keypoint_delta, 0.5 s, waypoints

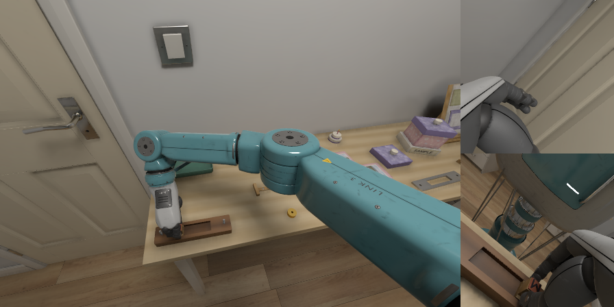R -132 462 198, 1 100 -1, 16 -1 -99, 4, tips 15 33 124, 15 60 125, 7 45 63. L -474 -41 121, -13 10 99, 99 -10 14, 96, tips 15 12 123, 21 -106 124, 4 -106 125. Base. Head -11 44. Camera 503, 0 70 71, 100 0 0

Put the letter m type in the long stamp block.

R500500500499500504501500495t500499500i500503500m500500500 L500500500 B500500500 E500500
